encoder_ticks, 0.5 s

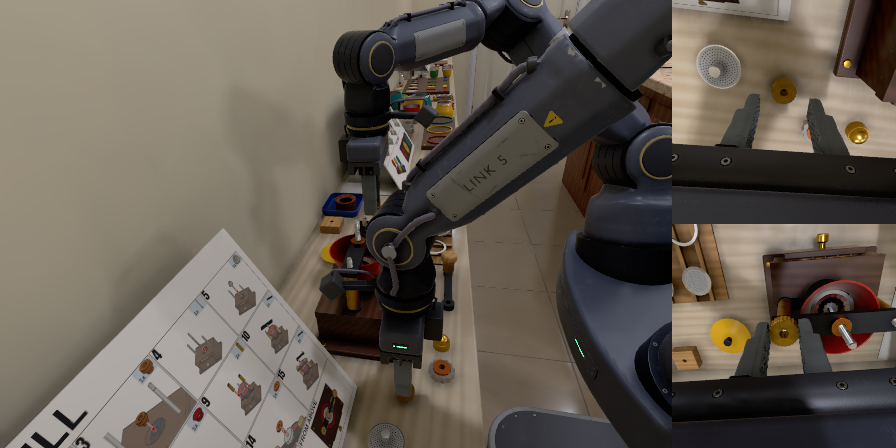R joints -8 44 37 74 -41 85 -133, 502 -22 998, 0 0 -100, -2 100 0, 26. L joints -25 32 -25 110 -11 42 13, 429 185 853, 0 0 -100, 1 -100 0, 44. Torso joints 460. Base. Camera 394 531 1285, 26 -83 -50, -96 -25 -9
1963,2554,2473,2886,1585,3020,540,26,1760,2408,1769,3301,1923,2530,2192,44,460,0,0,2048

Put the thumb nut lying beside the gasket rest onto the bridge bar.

1967,2571,2478,2871,1573,3021,525,17,1760,2408,1769,3301,1923,2531,2192,44,460,0,0,2048
